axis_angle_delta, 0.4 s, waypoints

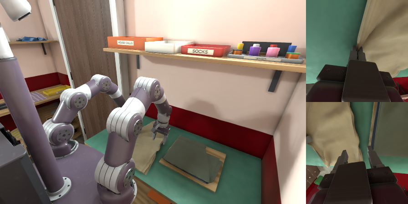R 472 -112 111, -1 13 -99, 16 -98 -13, 62. L 481 140 22, 0 -16 -99, -1 -99 16, 7. Base. Camera -146 -471 717, 75 50 -43, 55 -83 1

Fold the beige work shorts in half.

right position: 0.6 0.4 0.0; rotation: 0.14 0.10 -0.99 8.5
left position: 0.0 0.0 0.0; rotation: 0.78 -0.53 0.33 0.7; gripper: 0.6
base: 0.0 0.0 0.0
